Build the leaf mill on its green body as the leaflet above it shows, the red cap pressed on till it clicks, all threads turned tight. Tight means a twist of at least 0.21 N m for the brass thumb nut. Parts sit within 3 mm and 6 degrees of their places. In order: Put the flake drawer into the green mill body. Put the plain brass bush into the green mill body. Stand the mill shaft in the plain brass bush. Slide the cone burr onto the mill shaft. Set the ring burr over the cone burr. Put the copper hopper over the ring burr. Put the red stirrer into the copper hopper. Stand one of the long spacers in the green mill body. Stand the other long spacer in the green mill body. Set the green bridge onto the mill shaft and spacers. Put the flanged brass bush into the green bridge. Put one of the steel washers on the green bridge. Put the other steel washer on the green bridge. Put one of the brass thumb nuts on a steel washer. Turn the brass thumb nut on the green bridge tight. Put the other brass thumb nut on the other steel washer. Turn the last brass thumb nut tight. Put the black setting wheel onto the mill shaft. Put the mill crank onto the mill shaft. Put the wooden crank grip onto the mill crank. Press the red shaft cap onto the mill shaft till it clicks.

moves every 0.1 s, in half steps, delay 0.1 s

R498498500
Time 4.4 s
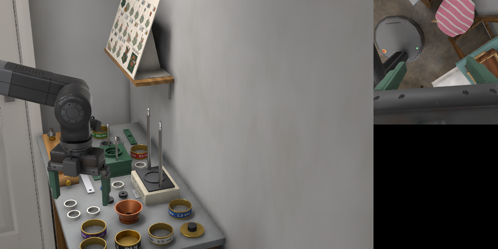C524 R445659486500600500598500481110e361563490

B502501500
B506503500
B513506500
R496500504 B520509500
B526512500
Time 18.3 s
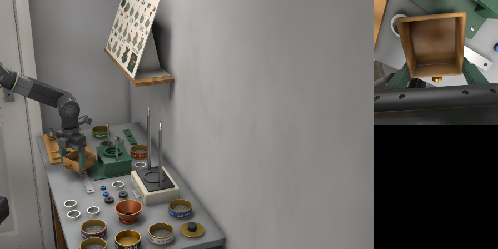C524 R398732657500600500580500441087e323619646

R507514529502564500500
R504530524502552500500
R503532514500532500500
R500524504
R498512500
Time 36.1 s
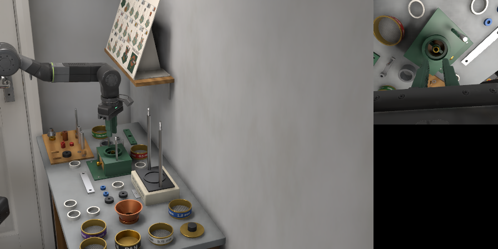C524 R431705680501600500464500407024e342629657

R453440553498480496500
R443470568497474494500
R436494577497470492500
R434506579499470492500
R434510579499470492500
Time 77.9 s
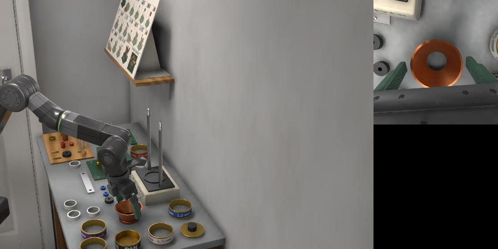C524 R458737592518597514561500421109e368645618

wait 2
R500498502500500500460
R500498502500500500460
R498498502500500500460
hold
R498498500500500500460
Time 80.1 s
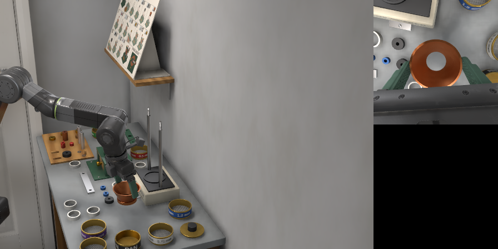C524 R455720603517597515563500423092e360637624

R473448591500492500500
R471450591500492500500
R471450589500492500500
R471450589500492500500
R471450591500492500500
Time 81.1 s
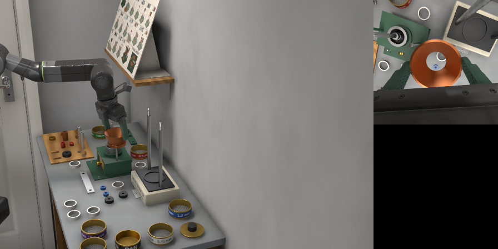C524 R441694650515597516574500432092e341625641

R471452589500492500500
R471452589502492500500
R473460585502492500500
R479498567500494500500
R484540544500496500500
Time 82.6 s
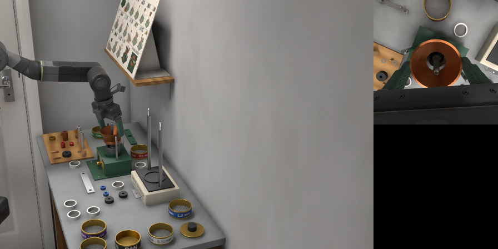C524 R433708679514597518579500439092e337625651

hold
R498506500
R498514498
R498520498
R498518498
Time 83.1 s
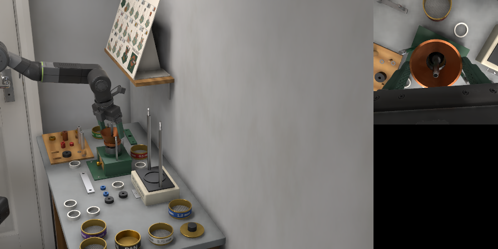C524 R433711679514597518579500439092e338625652

R496512500
R498508500
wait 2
R498500500
R498496500
R498500500
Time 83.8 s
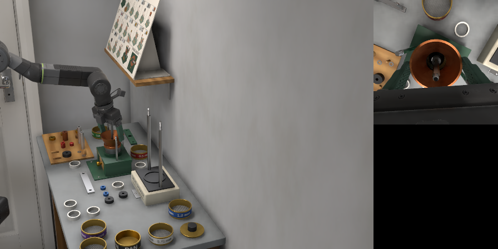C524 R433713679514597517579499439092e338625652

R498504500
hold
hold
R498500498
R498496498
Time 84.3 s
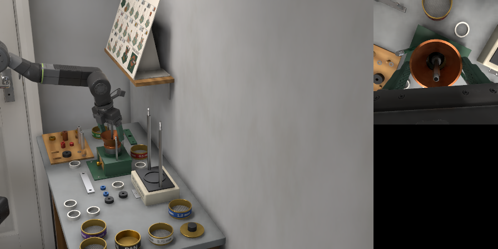C524 R433713679514597518579499439092e338625652

R498500498
R498504500
hold
hold
hold
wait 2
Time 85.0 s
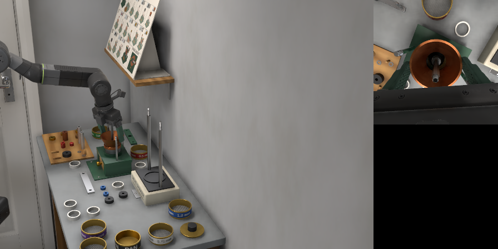C524 R433713678514597518579500439092e338626652

R496498498
hold
hold
R498498498
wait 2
R498500500
R498502500
R498504500
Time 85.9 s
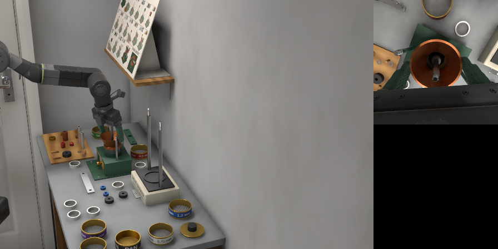C524 R433714678514597518579500439092e338626652

R498504500
hold
hold
R498500500500500500514
hold
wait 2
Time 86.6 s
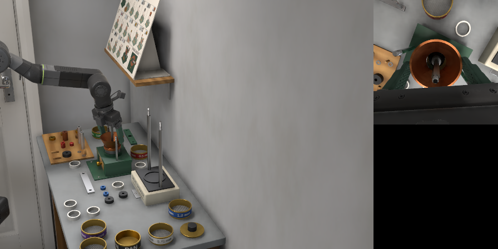C524 R433715678514597518579500439094e338626652

hold
hold
R498492498
R498480498
R498458500
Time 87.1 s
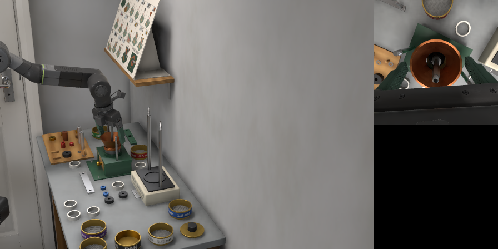C524 R432713678514597518579500439106e338625652

R498434500
R484420504500498500500
R463418508
R437440515500496500500
R418482521498494502500
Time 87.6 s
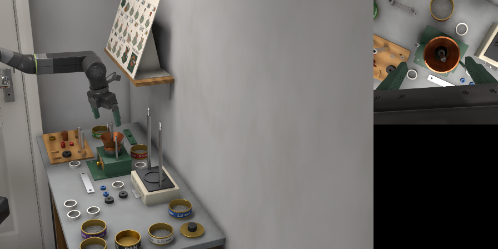C524 R427695680514597518580500440106e331622650

R406516524498494502500
R404534524498494502500
R406538526498494502500
R411542529500492502500
R413544535500492500500
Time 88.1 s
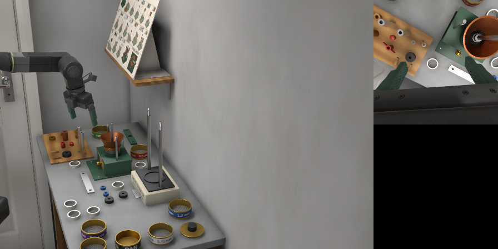C524 R402702687511598517583500445106e314617646

R418548541498492500500
R425550550498492502500
R434552557498492502500
R444554564498492502500
R453558571500490502500
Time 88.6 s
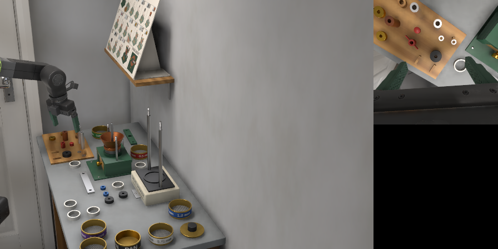C524 R380717702509598516588500452106e307616647

R461560568500492502500
R468560558500494502500
R478552539500494500500
R490538517
R498522504
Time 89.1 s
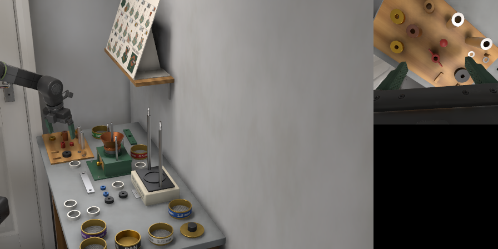C524 R373732715508599515590500457106e312619658

hold
hold
hold
R498500498500500500460
R498500498500500500460
R500498498500500500460
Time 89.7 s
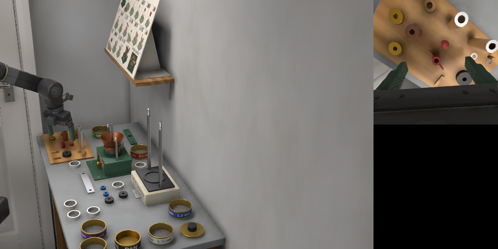C524 R373733715508598516590500457100e313619658

R500498500500500500460
R500500500500500500460
R498500498500500500467
hold
hold
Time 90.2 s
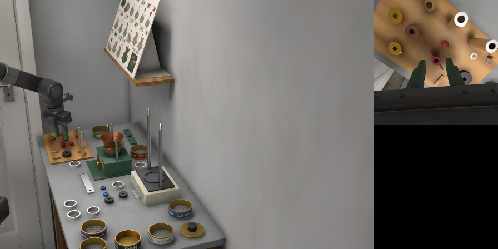C524 R373733715507598516590500457033e313619658

R500504500
R500512500
R500524498
R498532498
R498532498
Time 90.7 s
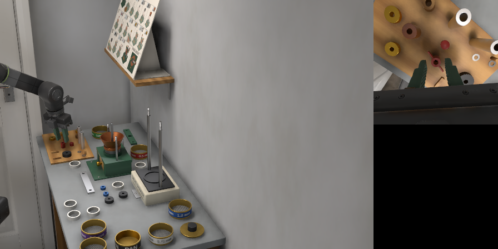C524 R373738715507598516590500457033e315620661

R500522500
R500512500
hold
R498500498
hold
hold
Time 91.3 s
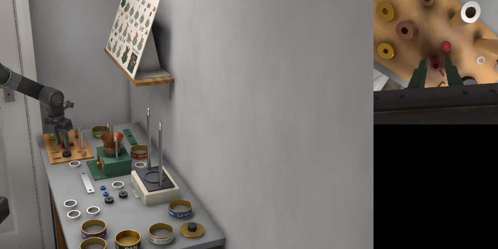C524 R373742715507598516590500457033e316621663

R498498500500500500467
hold
hold
hold
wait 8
R500488498
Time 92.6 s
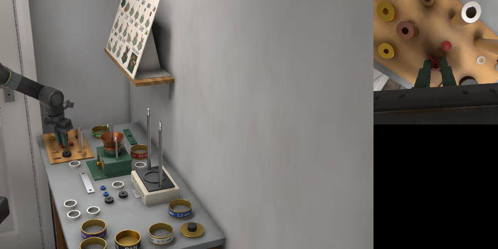C524 R373742715507598516590500457018e316621663

R504474496500498500500
R524460483500496500500
R545452471500494500500
R558446462500492500500
R566442459500490500500
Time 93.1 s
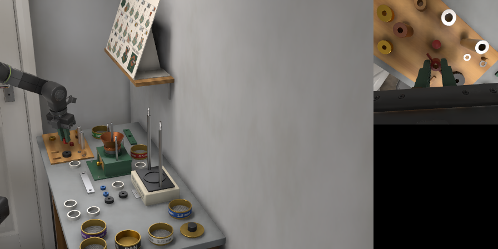C524 R379734712507598516592500460018e315620659

R568440457500488500500
R568440457498490498500
R568440457498490498500
R568440457500490500500
R566440457500490500500
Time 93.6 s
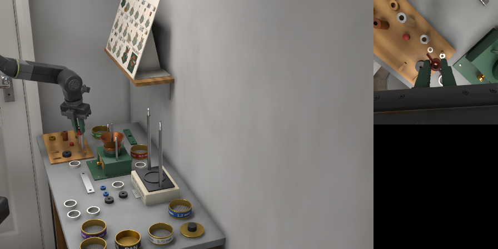C524 R399716699505598517595500470018e321620653

R566440459500490498500
R566440459500490498500
R568440457500490500500
R568440457498490500500
R566442459498490500500
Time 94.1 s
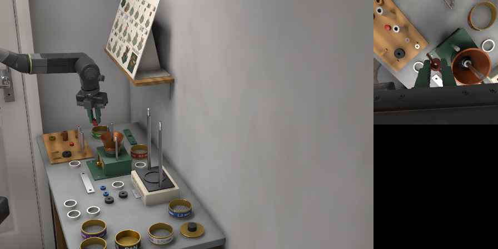C524 R419699687503598517598500480018e331623652

R560444462500490500500
R551454465500492498500
R532480479500496498500
R513502491500498500500
R504506498
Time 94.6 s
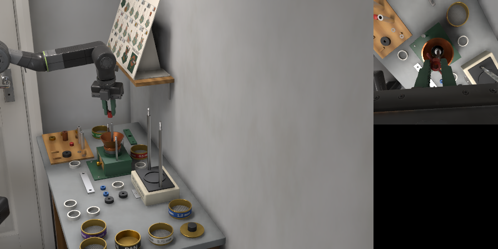C524 R432689678502599517599500487018e340626652

hold
hold
hold
R498508500
R498516500
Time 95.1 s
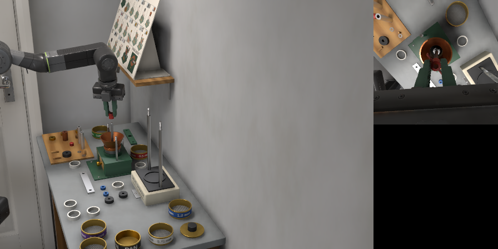C524 R433691678502599517599500487018e340626652

R498520500
R498522500
R498520500
R500514500
R498510498
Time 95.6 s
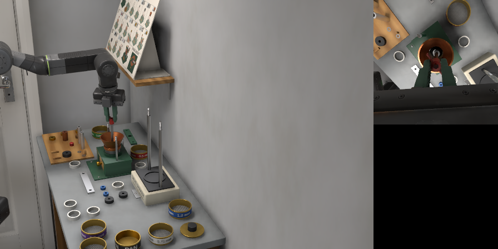C524 R433696678502599517599500487018e341627652

R498508498
hold
hold
hold
R498508500
R498520500
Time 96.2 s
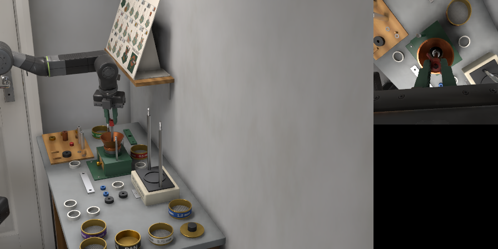C524 R433698678502599517599500487018e341627652

R498532500
R498542498
R498546500
R498546500
R498542500
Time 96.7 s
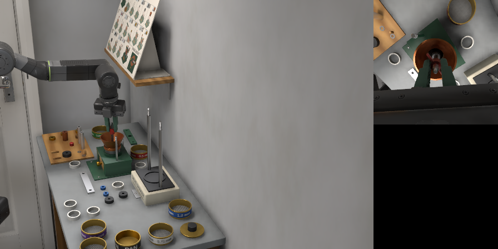C524 R433708678502599517599500487018e343628653

R498538498
R498526498
R498514500
hold
R498500500
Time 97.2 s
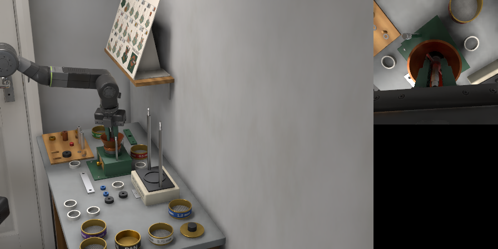C524 R433716678502599517599500487018e345629653

hold
hold
R498500498500500500514
hold
hold
R498500500
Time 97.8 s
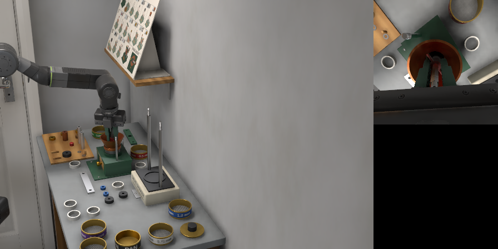C524 R433716678502599517599501487032e345629653

hold
hold
R498492500
R498482500
R497464490500498500500
R494446477500496500500
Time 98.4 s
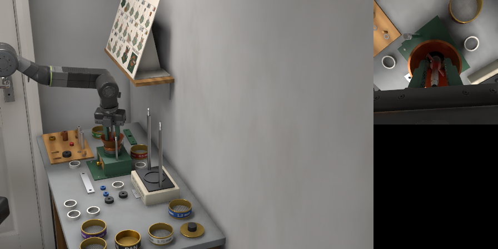C524 R433714678502599517599501487032e343628653

R488432461498492498500
R483424452498488500500
R468438467498488500500
R446472504498486500500
R434502543498486500500
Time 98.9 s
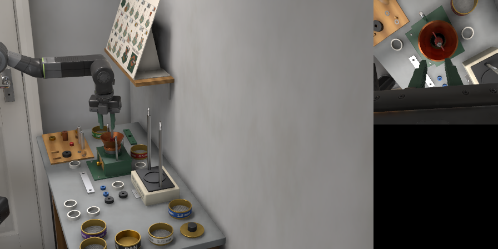C524 R427697669501599516600500496032e334623648

R438522563500490500500
R445532572502492500500
R448534576504494502500
R448536576504494502500
R448536576504494500500
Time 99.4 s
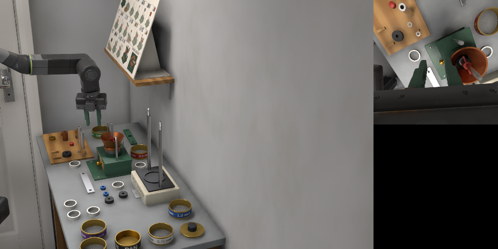C524 R411705688499599517600500505032e326621652

R450536578504494500500
R450536576504492500500
R451534571504494502500
R455530565504494502500
R467526550
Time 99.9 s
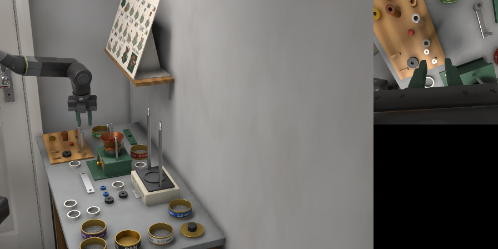C524 R398715709497598520599500511032e323621658

R483522526
R493514507
R496506500
hold
hold
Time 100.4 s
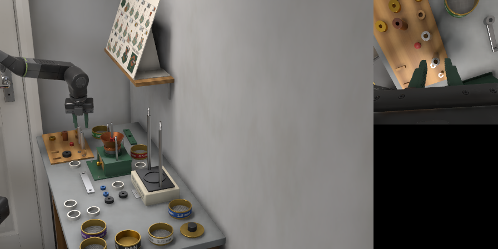C524 R395719714497598521599500513032e324622660

hold
R498508498500498500500
R498520498
R498534498
R498540498
